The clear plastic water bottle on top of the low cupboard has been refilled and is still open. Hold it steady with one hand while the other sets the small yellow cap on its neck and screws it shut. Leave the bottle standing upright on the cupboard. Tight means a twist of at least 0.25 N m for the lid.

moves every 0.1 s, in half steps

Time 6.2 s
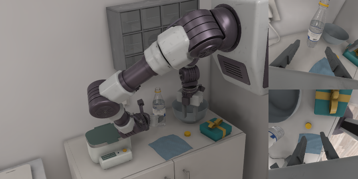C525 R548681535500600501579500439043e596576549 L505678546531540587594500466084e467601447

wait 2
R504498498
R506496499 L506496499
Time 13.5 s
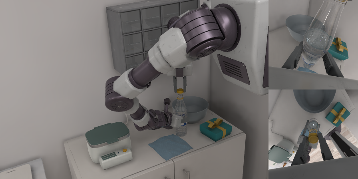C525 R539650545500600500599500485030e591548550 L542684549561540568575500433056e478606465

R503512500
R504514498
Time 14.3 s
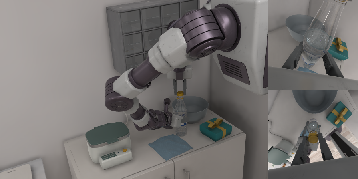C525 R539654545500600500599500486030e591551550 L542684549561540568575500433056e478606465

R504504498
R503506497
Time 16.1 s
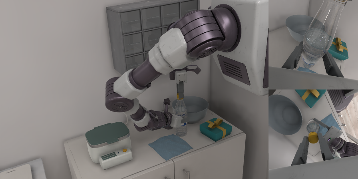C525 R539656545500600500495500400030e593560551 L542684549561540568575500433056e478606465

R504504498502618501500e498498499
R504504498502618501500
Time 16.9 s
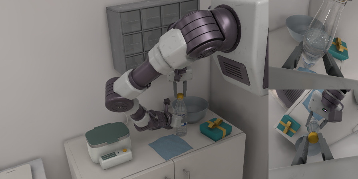C525 R538656544500600500400500510030e593560551 L542684549561540568575500433056e478606465

R503504500501618498500
R503504500501618498500e498504496
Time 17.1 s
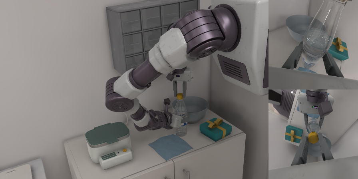C525 R538656544500600500412500548030e592560551 L542684549561540568575500433056e478606465

R503504500500618500500e494504498
R504502501500618500500e498500499
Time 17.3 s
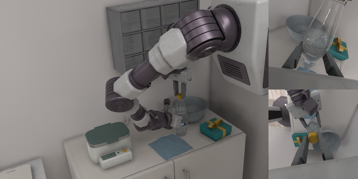C525 R538656544500600500438500578030e592560551 L542684549561540568575500433056e478606465

R504502501500618500500e498504499
R506502499500616500500e498504499
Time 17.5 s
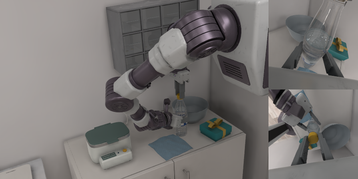C525 R538656545500600500473500596030e592560551 L542684549561540568575500433056e478606465

R506502499500598500500
R504502498500574500500e494504498
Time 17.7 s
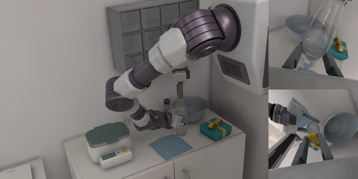C525 R538656545500600500508500600030e593560551 L542684549562540568574500433056e478606465

R503502500500544500500
hold
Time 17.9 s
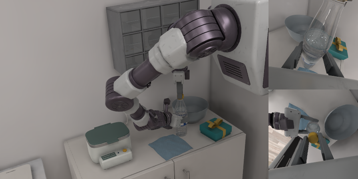C525 R538656545500600500521500598030e592560551 L542684549562540567573500432056e478606465

hold
hold
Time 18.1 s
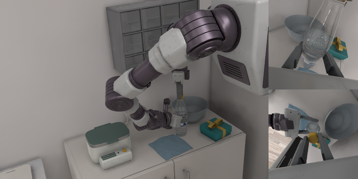C525 R538656545500600500524500597030e592560551 L542684549563540567573500432056e478606465

R504502501500506500514
hold
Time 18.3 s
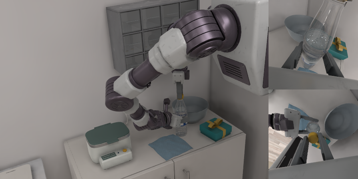C525 R538656545500600500524500597032e592560551 L542684549562540567574500432056e478606465

hold
hold
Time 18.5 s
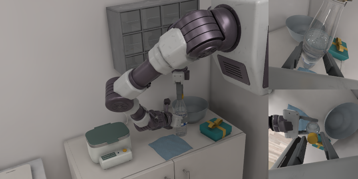C525 R538657545500600500526500597043e592560551 L542684549561540569575500433056e478606465

hold
hold
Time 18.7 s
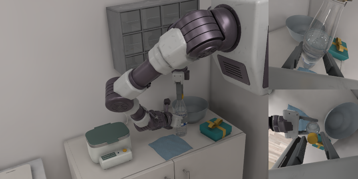C525 R538657545500600500526500597044e592560551 L542684549561540569575500434056e478606465

R504496498
R504490498
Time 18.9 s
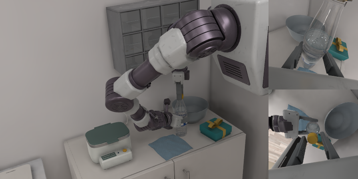C525 R538657545500600500526500596044e592560551 L542684549561540569575500433056e478606465

R501480496
R498470493e491470498
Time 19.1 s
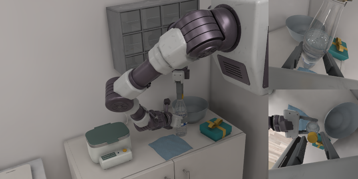C525 R539656545500600500526500596044e593559551 L542684549561540569575500433056e478606465

R491462485e482454493 L503494497
R483454473e473446488 L503490497
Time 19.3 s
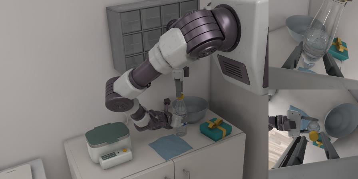C525 R538653544500600500526500596044e591554550 L542684549561540568575500433056e478606465

R475454461e467454481 L500484500
R466458454e461468475 L495480506500498500500
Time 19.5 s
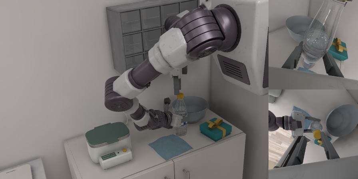C525 R535647540500600500526500596044e588549549 L542683549561540569575500433056e477605465

R466464454e460480473 L483478517500492500500
R469474459e465486476 L472480528500486500500
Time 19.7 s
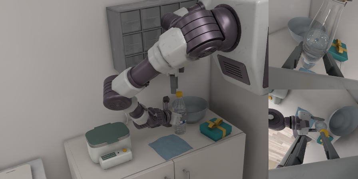C525 R531643536500600500526500596044e584547546 L541681550560540570576500435056e476604465

R477480471 L457482543500480500500
R488488483 L446486554500476500500e504500511
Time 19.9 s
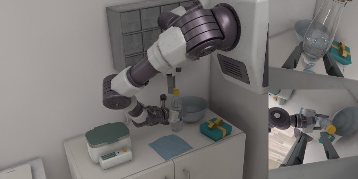C525 R528641533500600500526500596044e581545544 L536680554555540573580500440056e476603465

R498494490 L438494560502472501500e507506514
L432494564502470501500
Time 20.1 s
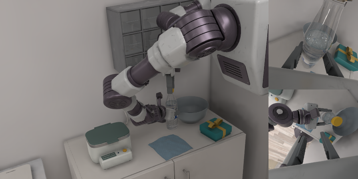C525 R527641532500600500526500596044e581546544 L532679559550540577584500446056e477604466

L436498559500472500500
L445502548500476500500
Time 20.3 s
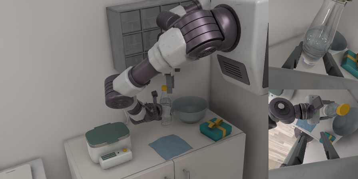C525 R527641532500600500526500596044e581545543 L525679566541540582589500455056e478605467

L458506535500482500500
L471512523502486501500
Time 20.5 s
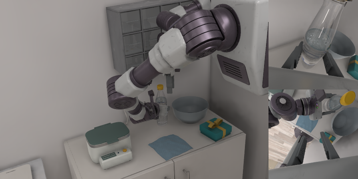C525 R527641532500600500526500596044e581545543 L518680571534540585593500463056e480606468

L484514513
L495514506500496500500
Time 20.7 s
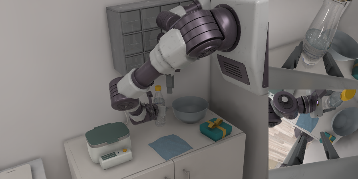C525 R527641532500600500526500596044e581545543 L516682573531540586594500466056e482608468

L499510502
L503508497
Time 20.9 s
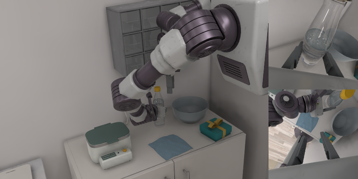C525 R527641532500600500526500596044e581545543 L516684573531540586594500466056e483609469

hold
hold
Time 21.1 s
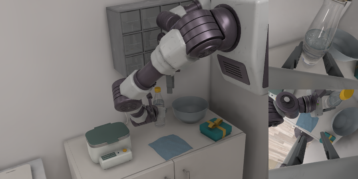C525 R527641532500600500526500596044e581545543 L516684573531540586594500466056e484609469

L501500498499500502528
hold
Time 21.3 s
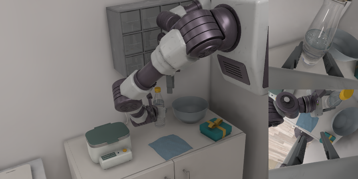C525 R527641532500600500526500596044e581545543 L516684573531540586594500466057e484609469

hold
L504498498500500500500
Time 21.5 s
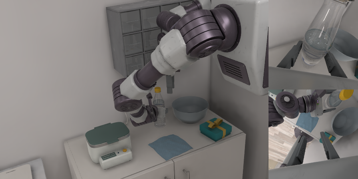C525 R527641532500600500526500596044e581545543 L516684573531540586594500466071e484609469

L504498498
hold
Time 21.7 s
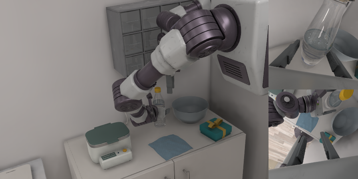C525 R527641532500600500526500596044e581545543 L516684573531540586594500466084e484609469

hold
L501498493
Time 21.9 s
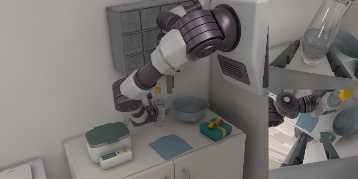C525 R527641532500600500526500596044e581545543 L516684573531540586594500466084e484609469

L499496489
L495496478
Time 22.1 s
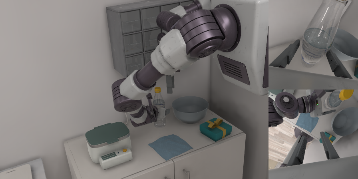C525 R527641532500600500526500596044e581545543 L515684572531540586594500466084e483609468

L491494470
L487494456
